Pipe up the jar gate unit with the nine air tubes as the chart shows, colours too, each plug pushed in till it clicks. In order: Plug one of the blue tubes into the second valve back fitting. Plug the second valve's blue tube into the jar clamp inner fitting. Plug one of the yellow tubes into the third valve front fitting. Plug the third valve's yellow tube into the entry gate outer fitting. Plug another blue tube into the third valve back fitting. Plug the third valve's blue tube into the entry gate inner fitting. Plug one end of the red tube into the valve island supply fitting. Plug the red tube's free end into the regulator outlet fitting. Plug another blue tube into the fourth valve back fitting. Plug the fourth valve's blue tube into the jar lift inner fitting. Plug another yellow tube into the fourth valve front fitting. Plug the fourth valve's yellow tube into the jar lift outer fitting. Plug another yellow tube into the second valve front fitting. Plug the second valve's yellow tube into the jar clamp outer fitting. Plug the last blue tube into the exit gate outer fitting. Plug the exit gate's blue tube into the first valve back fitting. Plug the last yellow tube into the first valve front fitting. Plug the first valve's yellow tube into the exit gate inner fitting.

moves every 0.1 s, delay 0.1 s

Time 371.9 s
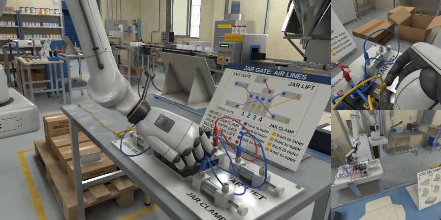C517 R519578413538580546577500436003t524548655i525585656m509559599r486558588l470556580e428434411

R498482493t500498499i500502500m500504508r500500503l500500503
R497471492m500504507r500500503
R497463494500496501500t500501500m500503505r500500503
R497459499499492501500i500499500m500501501
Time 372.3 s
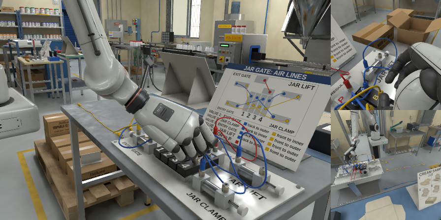C517 R518569411538580547577500436012t524543654i525591656m509563608r486558592l470555585e422429411

R494458509499490501500m500499498r500499502
R489464521499488501500m500499497
R484476534498486500500
R480488543498484500500
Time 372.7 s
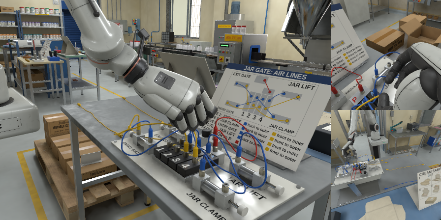C517 R515552417531581550586499449011t524543654i525590656m509562607r486557594l470555585e408421414

R478498548498482500500
R477502548498481500500
R478504546498481501500
R478505545498481501500
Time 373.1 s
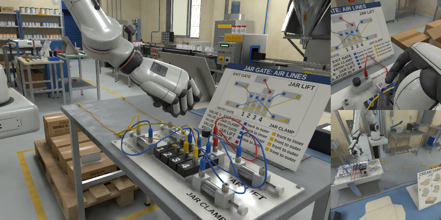C517 R506551437517583552596497472011t524544654i525590656m509562606r486557594l470555585e402418419

R478505545498481501500
R478505545498481500500
R478508545498481500500
R479512544498482501500
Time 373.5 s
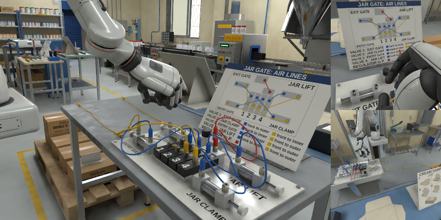C517 R496553457502586551600497500011t524544654i525590656m509562606r486557594l470555585e401418422

R479517543499482501500
R479524542499482500500
R481531538498483500500
R482536535498484500500
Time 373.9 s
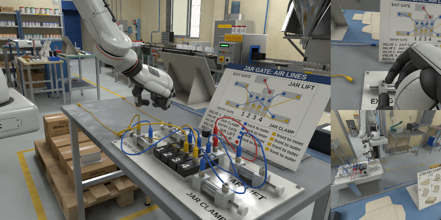C517 R487562475488588547596499526011t524544654i525590656m509562606r486557594l470555585e408420427

R484540530499487500500
R485543526500489500500
R489537520500492500500
R492528515500495500500
